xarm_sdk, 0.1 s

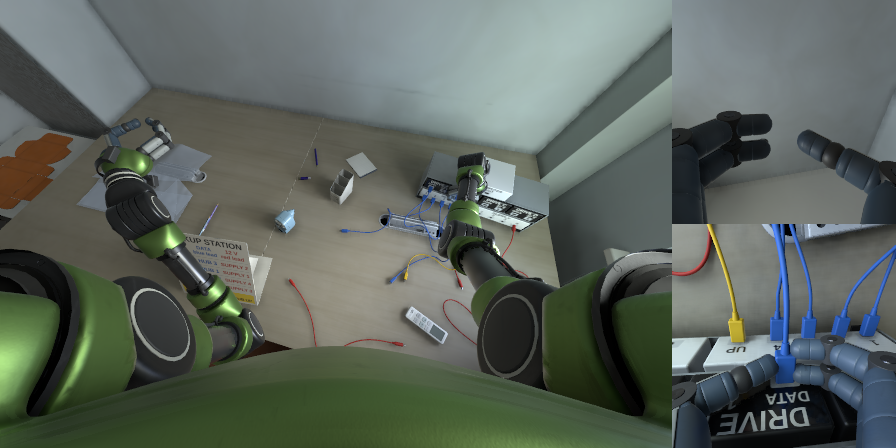R 646 -522 845, 14 5 -99, 31 95 10, 9, tips 0 -13 127, 12 13 130, -12 13 130. L 552 420 1314, 99 -9 13, 8 99 11, 20, tips 0 19 129, 12 -18 130, -12 -18 130. Base. Head 0 62. Camera 109 -13 1654, 46 1 -89, 0 -100 -1
right.set_servo_cartesian([645.7, -521.9, 844.9, 174.5, 6.6, 161.3])
right.set_gripper_position(59)
right.move_thumb(0.0, -12.5, 127.0)
right.move_index(11.5, 13.4, 130.1)
right.move_middle(-11.5, 13.2, 130.0)
left.set_servo_cartesian([551.8, 419.9, 1314.3, 40.4, 79.8, 35.4])
left.set_gripper_position(133)
left.move_thumb(0.0, 19.2, 129.1)
left.move_index(11.5, -17.7, 130.4)
left.move_middle(-11.5, -17.7, 130.1)
base.move(0.0, 0.0, 0.0)
head.move(0.0, 61.9)

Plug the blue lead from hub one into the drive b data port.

right.set_servo_cartesian([645.8, -521.8, 847.1, 174.5, 7.1, 161.1])
right.set_gripper_position(0)
right.move_thumb(0.0, 0.1, 119.5)
right.move_index(11.5, 2.0, 124.6)
right.move_middle(-11.5, 1.0, 123.4)
left.set_servo_cartesian([553.7, 418.6, 1314.0, 40.7, 79.8, 35.7])
left.move_thumb(0.0, 19.1, 129.2)
left.move_index(11.5, -17.8, 130.3)
left.move_middle(-11.5, -17.7, 130.0)
base.move(0.1, 0.0, 0.0)
head.move(-0.1, 61.9)
